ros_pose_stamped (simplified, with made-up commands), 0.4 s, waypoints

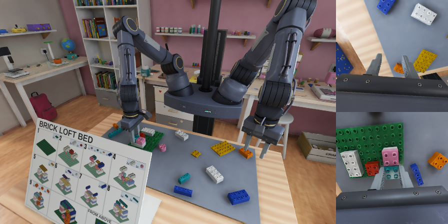R 493 -219 56, 0 0 -100, 100 -1 0, 30. L 468 279 129, 0 0 -100, -36 -93 0, 45. Base. Camera 994 162 557, -79 -33 -51, -39 92 0
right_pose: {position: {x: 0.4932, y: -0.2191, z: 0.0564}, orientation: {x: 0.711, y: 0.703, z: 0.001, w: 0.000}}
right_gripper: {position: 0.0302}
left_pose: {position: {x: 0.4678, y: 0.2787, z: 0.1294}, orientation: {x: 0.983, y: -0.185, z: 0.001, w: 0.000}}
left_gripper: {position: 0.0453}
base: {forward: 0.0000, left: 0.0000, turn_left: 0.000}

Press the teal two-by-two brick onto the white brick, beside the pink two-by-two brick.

right_pose: {position: {x: 0.4909, y: -0.2190, z: 0.0475}, orientation: {x: 0.711, y: 0.703, z: -0.001, w: -0.004}}
right_gripper: {position: 0.0000}
left_pose: {position: {x: 0.4678, y: 0.2786, z: 0.1294}, orientation: {x: 0.983, y: -0.185, z: 0.001, w: 0.001}}
